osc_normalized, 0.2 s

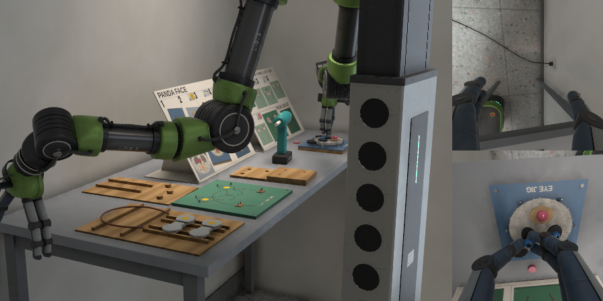R 367 -715 62, 4 5 -100, -15 99 4, 5, tips 0 -12 145, 12 9 147, -12 11 146. L 391 646 67, 12 12 -99, 99 -1 12, 126, tips 0 75 145, 12 -74 147, -12 -74 147. Base. Camera -563 1332 495, 55 -81 -23, -83 -56 0

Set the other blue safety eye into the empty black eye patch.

[0.006, -0.001, -0.018, 0.000, 0.000, 0.000, 1.00, 0.000, 0.000, 0.000, 0.000, 0.000, 0.000, 0.000, 0.000, 0.000, 0.000, 0.000, 0.000, 0.000, 0.000, 0.000, -1.00, 0.000, 0.000, 0.000, 0.000, 0.000, 0.000, 0.000, 0.000, 0.000, 0.000, 0.000, 0.000]
